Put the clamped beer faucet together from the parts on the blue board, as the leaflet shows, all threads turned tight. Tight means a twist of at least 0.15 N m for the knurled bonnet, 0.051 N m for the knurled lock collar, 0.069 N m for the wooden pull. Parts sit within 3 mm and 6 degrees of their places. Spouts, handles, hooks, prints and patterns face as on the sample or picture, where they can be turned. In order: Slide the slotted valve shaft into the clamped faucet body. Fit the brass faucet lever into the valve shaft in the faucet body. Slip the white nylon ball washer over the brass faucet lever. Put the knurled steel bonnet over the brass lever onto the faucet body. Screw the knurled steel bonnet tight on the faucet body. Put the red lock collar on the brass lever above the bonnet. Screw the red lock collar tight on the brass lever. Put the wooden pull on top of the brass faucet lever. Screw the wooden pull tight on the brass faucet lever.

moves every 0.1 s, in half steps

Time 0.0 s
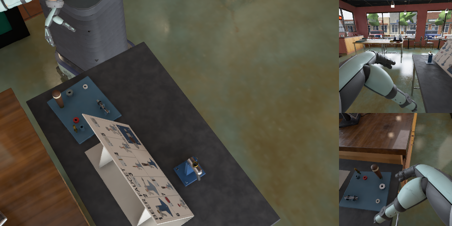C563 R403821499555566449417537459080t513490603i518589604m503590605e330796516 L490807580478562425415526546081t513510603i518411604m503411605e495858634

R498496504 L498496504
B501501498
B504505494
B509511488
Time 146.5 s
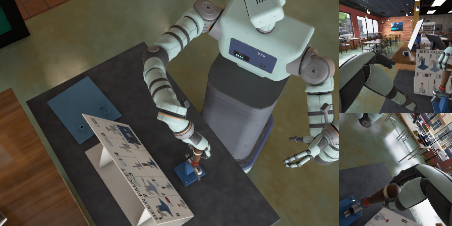C563 R529813377500600500583500445028t512519605i520559606m505560606e494793456 L598796370423562512535526590081t513510603i518411604m503411605e648848391

R500496504500534500500t500503499i500497499m500499499
R498496506500574500500t501507499i500496499m500498499
R498498506500600500500t502511497i499495498m500497498
R500498504500608500500
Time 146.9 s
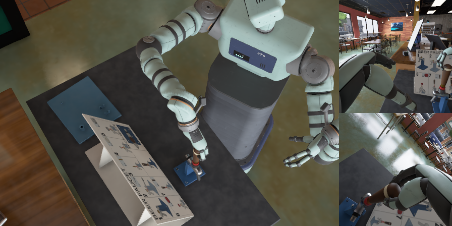C563 R528813378500600500538500408025t512521604i520558605m505558604e488789462 L598796371423562512535526590081t513510603i518411604m503411605e648848391

R502496504500610500500t502511497i499492498m500495499
R502496502498610500500t502510498e538424503
R500496502498610500500
R500496502500610500500
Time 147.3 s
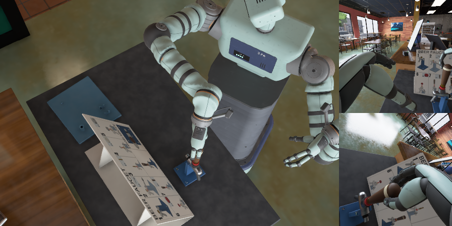C563 R528813378501600500457500409024t512520604i520557605m506557605e495773463 L598796371423562512535526590081t513510603i518411604m503411605e648848391

R500496502500612500500
R500496502500612502500
R500496502500606502500t502509498i499495499m500498499
R502496502500584502500t501503500i500499500m500499500
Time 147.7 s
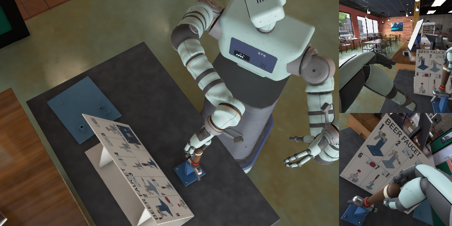C563 R528813377501600499405501467025t512520604i520557605m506557605e517765456 L599796370423562512535526590081t513510603i518411604m503411605e648848391

R500496502500556502500t500499500i500501500m500501500
R500496504500510502500i500501500m500501500
R500496504500466500500t501499500i500502500m500502500
R498496504500428500500t501498500i500503500m500503500
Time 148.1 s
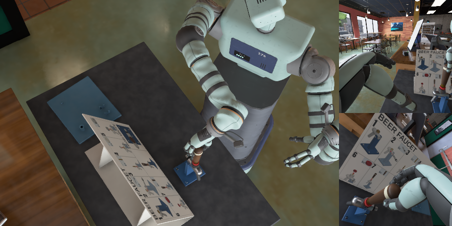C563 R529813377500600499407500464029t511518604i520559605m506559605e521765454 L598796370423562512535526590081t513510603i518411604m503411605e647848391

R498498504500402500500t501496500i500505500m500505500
R500498504500392500500t501496500
R500496504500390500500
R498496504500388500500t500499500
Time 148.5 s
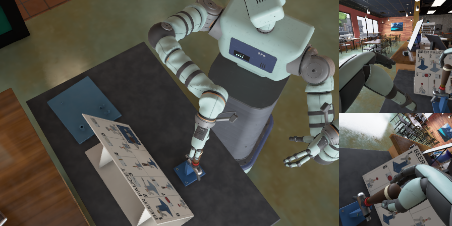C563 R529813378500600500462500408037t513514605i520564605m506564605e499771462 L598796371423562512535526590081t513510603i518411604m503411605e648848391

R498496502500388500500e431568518
R498498502500390500500
R498498502500390498500
R498498502502388498500
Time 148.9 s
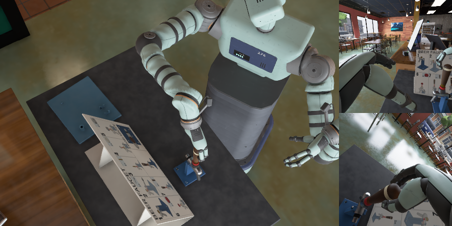C563 R528812378499600500543500410037t512514604i520564605m506564605e488785463 L598796371423562512535526590081t513510603i518411604m503411605e647848391

R498498502500392500500t500503500i500497500m500498500
R502500502498414498500t500506500i500494500m500496500
R502498502500442498500m500496500
R500498504500470500500t500505500i500495500m500496500
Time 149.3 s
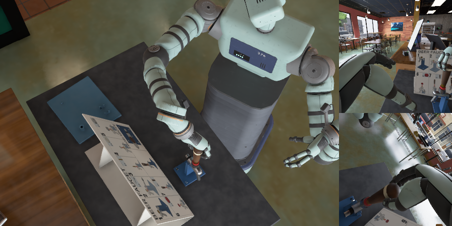C563 R529813377501600500585499447028t512518605i520559606m506560605e494793456 L598796370423562512535526590081t513510603i518411604m503411605e647848391

Rt500502500i500499500
Rt501504499i499497499m500499500
Rt501508498i499496499m500498499
R500498504500504500500t501510498i499494499m500497499
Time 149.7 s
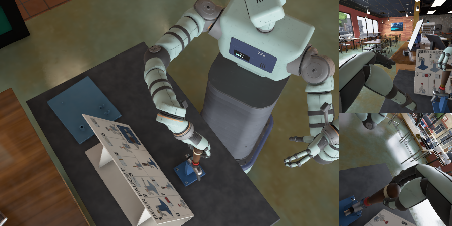C563 R528813377501600500585499448026t513520604i520558605m506558605e495793455 L598796370423562512535526590081t513510603i518411604m503411605e648848391

R500496504500520500500i499494499
R500496504500544502500t501510498i499493498m500496499
R498496504500574502500t501511498
R498496504500598500500
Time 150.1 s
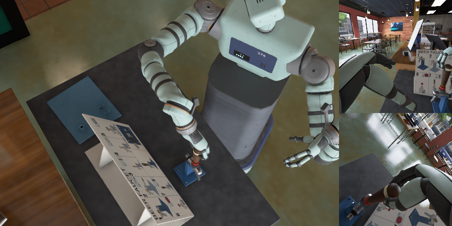C563 R528813377499600500556501417025t512520604i520558605m506558604e490791460 L598796370423562512535526590081t513510603i518411604m503411605e648848391

R500496504498608498500
R500498504498610498500
R500498504500610498500e540424501
R502496502500610498500
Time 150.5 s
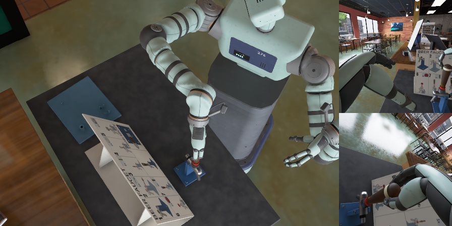C563 R529813378500600500477500403024t512521604i520558605m506558604e492776464 L598796371423562512535526590081t513510603i518411604m503411605e647848391

R500496502500610500500
R500498502500612500500
R500498502500612500500
R500496502500606502500t502508498i500495499
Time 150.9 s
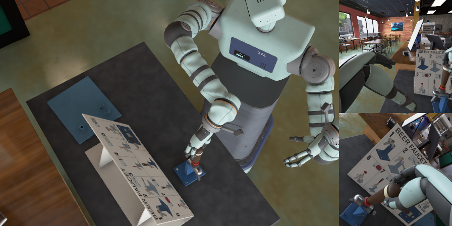C563 R528813378501600500412500452025t512520604i520558605m506558604e512765458 L599796371423562512535526590081t513510603i518411604m503411605e647848391

R500496502500586502500t501503500i500498500m500499500
R500496502500556500500t500499500i500501500m500501500
R500496504500510500500i500502500m500502500
R500498504500466500500t501499500i500503500m500503500
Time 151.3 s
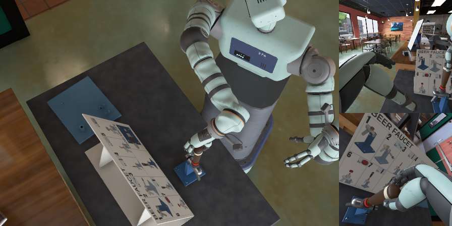C563 R529813377500600499403499476028t511518605i520559605m506559605e524765453 L598796370423562512535526590081t513510603i518411604m503411605e647848391

R498498504502428500500t501498500i500503500m500503500
R500498506502402500500t501496500i500504500m500504500
R500498504500390498500t500496499i500504500
R500498504500388498500m500503500
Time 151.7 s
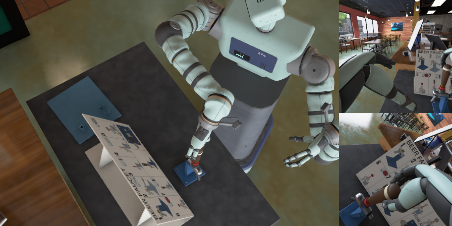C563 R529813377500600500444500417036t512514604i520563605m506563605e504767460 L598796371423562512535526590081t513510603i518411604m503411605e647848391

R500496504500390498500t501499500
R500496502500390500500
R498498502500388500500
R498498502500388498500t500501500
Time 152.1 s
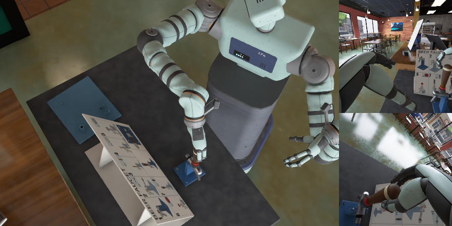C563 R529813378499600500524500403038t513514604i520564605m506564605e489782464 L598796370423562512535526590081t513510603i518411604m503411605e647848391

R498498502500390498500
R498498502500394498500t500503500i500497500m500498500
R500498502500414498500t500505500i500495500m500496500
R502500502500444500500t500505500
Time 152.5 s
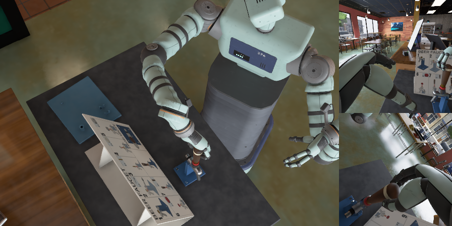C563 R528813377500600500581499441032t513517604i520561605m506562605e492793457 L598796370423562512535526590081t513510603i518411604m503411605e647848391

R502498504500490500500t500504500i500495500m500496500
R500496506500534500500t500504500m500496500
R498496506500574500500t501500500i500499500m500498501e465472537
R498496504500600500500t501504499i499499500m499500500
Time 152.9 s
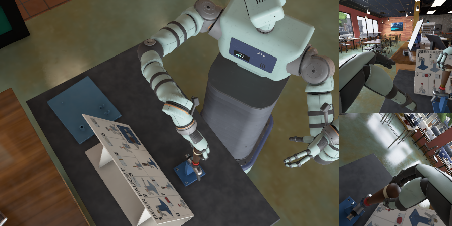C563 R528813377500600500556500417027t512518605i520559605m506559605e490790460 L598796370423562512535526590081t513510603i518411604m503411605e648848391

R500498504500608500500t501508498i499497499m500499499
R500498504498610500500t501511498i499495499m500497499
R500496502498610500500t501509498m500497499
R500496502500610500500t501509498i499493499m500496499
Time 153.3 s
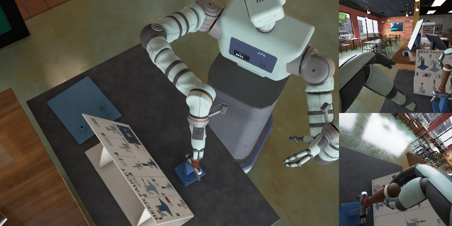C563 R529813378501600500477500403025t512521604i520559605m505558605e492775464 L598796371423562512535526590081t513510603i518411604m503411605e648848391

R500496502500610500500t501509498
R500496502500612500500m500496499
R500496502500612502500t502510498
R500496502500608502500t501508499i500495499m500497500
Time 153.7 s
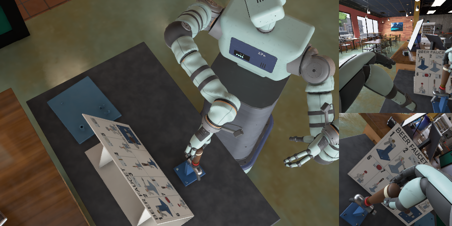C563 R529813377501600500412501452025t512520604i520558605m505558605e512764458 L598796370423562512535526590081t513510603i518411604m503411605e647848391

R500496502500586502500t500503500i500499500m500499500
R500496504500558502500t500500499i500501500m500501500
R500496504500530502500t501499500i500502500m500502500
Rt501498500i500503500m500502500
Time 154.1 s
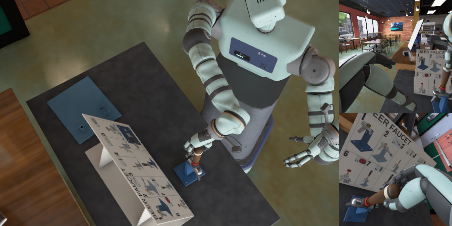C563 R529813377500600500401500487028t511518604i520559606m505559605e527766452 L598796370423562512535526590081t513510603i518411604m503411605e647848391

Rt501498500i500503500m500503500
Rt501497500i500504500m500503500
Ri500504500m500503500
R498498504500488500500
R498498504500468500500m500502500
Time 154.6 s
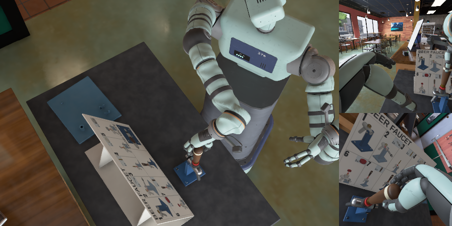C563 R529813377500600500401500483035t512515604i520564606m506563605e526765453 L598796370423562512535526590081t513510603i518411604m503411605e647848391

R498498504500438500500
R498498504500410498500t501499500
R496496504500394498500
R498496504498390500500e394538535
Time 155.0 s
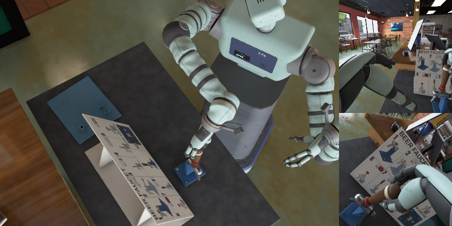C563 R529813377500600500429500429037t513515604i520564606m506564605e507766460 L598796371423562512535526590081t513510603i518411604m503411605e647848391

R498498504498390500500
R500498502500390500500
R500498502500390498500
R498498502500390498500
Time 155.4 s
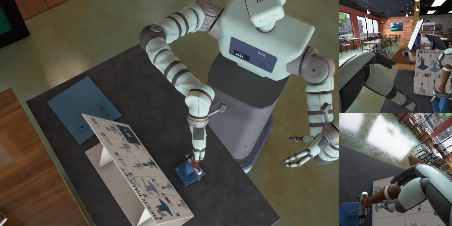C563 R529813378499600500505500400037t513515604i520564606m506564605e490779464 L598796370423562512535526590081t513510603i518411604m503411605e647848391

R496498502500390498500
R498498502502390500500i500499500
R500498502500404500500t500505500i500494500m500495500
R502500502498430498500
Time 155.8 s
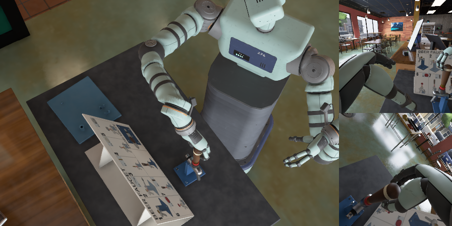C563 R528813377500600500575500433035t513515604i520563606m506563605e492791458 L598796370423562512535526590081t513510603i518411604m503411605e647848391

R502498504500472500500i500494500m500495500
R500498506500516500500t500504500i500496500m500496500
R498496506500558500500t500501500i500498500m500499500
R498498504500590500500t501505499i499497499m500499499
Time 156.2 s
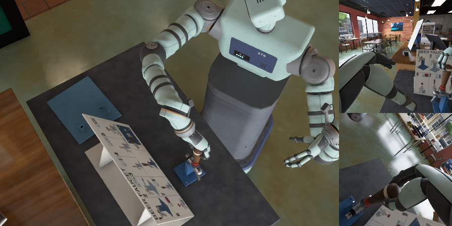C563 R529813377500600500570500428027t512519604i520558606m506558605e490791459 L598796370423562512535526590081t513510603i518411604m503411605e647848391

R498498504500606500500t501509498i499495498m500497498
R500498504500610500500t501510498i499494498e508426525
R502496504498612500500i499493498m500495499
R500496502498612500500
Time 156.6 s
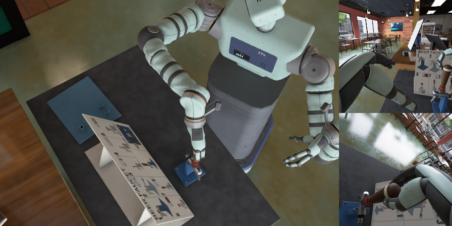C563 R529813378500600500496500400025t512520604i520558605m506558604e491776465 L598796371423562512535526590081t513510603i518411604m503411605e647848391

R500496502500610500500
R500496502500610500500t502509498
R500496502500612502500
R500496502500612502500
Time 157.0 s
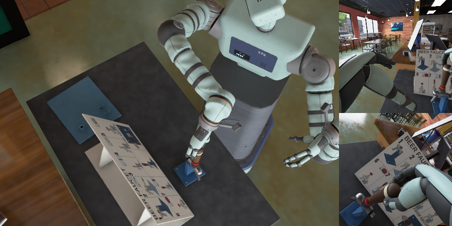C563 R528813377501600500423501436025t512520604i520557605m506557605e510764459 L598796371423562512535526590081t513510603i518411604m503411605e647848391

R500496502498596502500t501505500i500497500m500499500
R500494504498570504500t500501500i500501500m500501500
R500494504500528502500t500499500m500501500
R500496502500482500500t500499500i500502500m500502500
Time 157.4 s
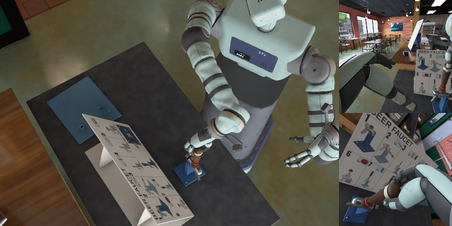C563 R529813377500600500402500482027t512519604i520559605m506559605e525765453 L598796370423562512535526590081t513510603i518411604m503411605e647848391

R496498504500442500500t500498500i500502500m500502500
R498498504500412500500t501497500i500504500m500503500
R500496504500394500500t500496500m500503500
R498496504500390500500t500498500m500503500e395540537
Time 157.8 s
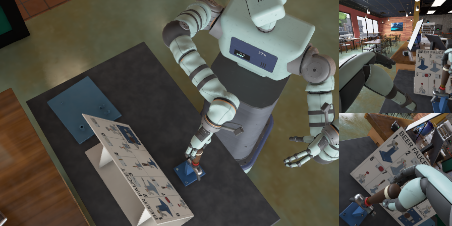C563 R529813377500600500429500429033t512516604i520562605m506561605e507765460 L598796371423562512535526590081t513510603i518411604m503411605e647848391

R498496504498388500500t500499500i500502500
R500498502500388500500m500502500
R498496502500390500500
R498498502500390498500
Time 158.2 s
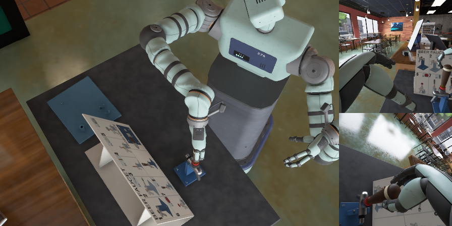C563 R529813377499600500505500400036t512515604i520564605m506564605e490778464 L598796370423562512535526590081t513510603i518411604m503411605e648848391

R498498504500390498500t501499500
R498498502500390498500t501501500
R500498502500406498500t501505500i500495500m500495500
R502500502500430500500t500505500
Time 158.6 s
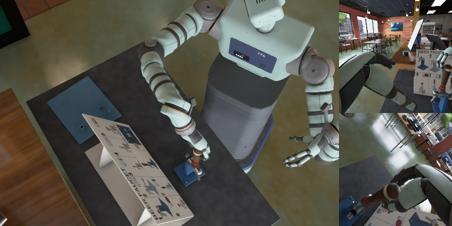C563 R528813377500600500574500433035t513516604i520563605m506563605e491791458 L598796370423562512535526590081t513510603i518411604m503411605e648848391

R502498504498458500500t500505500
R500496504498482500500t500504500i500496500m500496500
Ri500499500m500499500
Rt500506498i500497499m500498499
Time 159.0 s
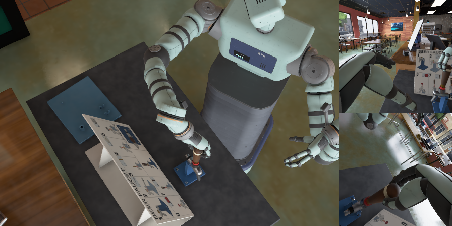C563 R528813377500600499586499449027t513519605i520559605m506559605e495793455 L598796371423562512535526590081t513510603i518411604m503411605e648848391

R500498504t500510498i499496499m500497499
R500498504500514500500
R500496504500534500500t501510498i499494499m500495499
R500496504500562500500e469478533
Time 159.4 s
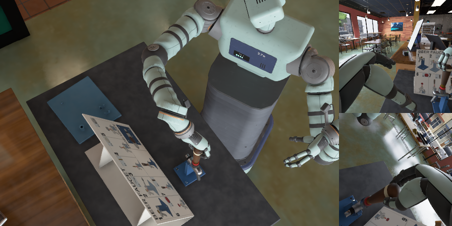C563 R528813377500600499579500439025t513521604i520558605m506558605e492792457 L598796370423562512535526590081t513510603i518411604m503411605e648848391

R500496504500590500500t501510498
R500496504500606500500
R500498504500610498500
R500498502500610498500
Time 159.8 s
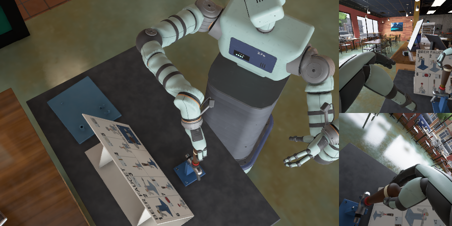C563 R529813378500600500516500401025t513521604i520558605m506558605e489780465 L598796371423562512535526590081t513510603i518411604m503411605e648848391

R500498502500610500500
R500498502500610500500
R500496502500612500500
R500498502500612502500
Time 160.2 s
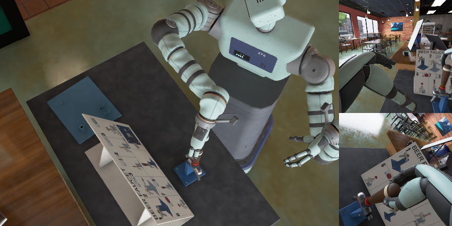C563 R529813378501600500438501422025t512520604i520558605m506558605e504766461 L598796371423562512535526590081t513510603i518411604m503411605e647848391

R500498502500610502500
R500496502500594502500t501505499i500498499m500498499
R500496502500570500500t500501500i500501500m500501500
R500496504500528500500t500499500
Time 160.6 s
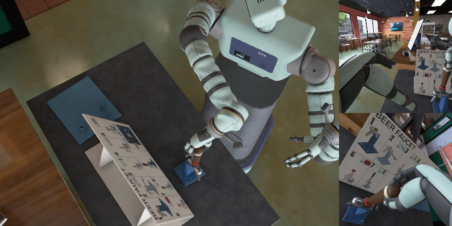C563 R529813377500600499402500480026t512519605i520558605m506558605e525764454 L599796370423562512535526590081t513510603i518411604m503411605e647848391

R500496504500484502500t501499500i500502500m500502500
R498498504502442500500t501498500i500503500m500503500
R498498506502410500500t501497500i500504500m500504500e408498533
R500498506500394500500t500496499i500504500m500504500
